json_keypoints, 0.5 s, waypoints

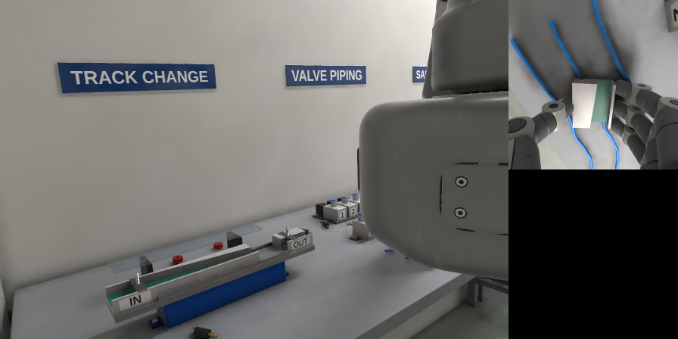R 165 -560 29, 0 0 -100, 64 -77 0, 51, tips 0 -38 175, 30 36 178, 0 36 178, -30 36 178. Base. Camera 111 346 361, 51 -84 -17, -86 -51 -7
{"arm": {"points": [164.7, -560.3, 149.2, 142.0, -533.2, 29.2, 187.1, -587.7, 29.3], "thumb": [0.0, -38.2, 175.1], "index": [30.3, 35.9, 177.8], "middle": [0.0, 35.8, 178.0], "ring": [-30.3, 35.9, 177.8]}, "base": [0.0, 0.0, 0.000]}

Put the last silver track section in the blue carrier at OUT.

{"arm": {"points": [181.4, -542.3, 206.4, 160.0, -525.4, 86.3, 202.8, -559.9, 86.4], "thumb": [0.0, -11.8, 167.9], "index": [30.3, 20.9, 174.2], "middle": [0.0, 20.4, 174.3], "ring": [-30.3, 21.0, 174.2]}}
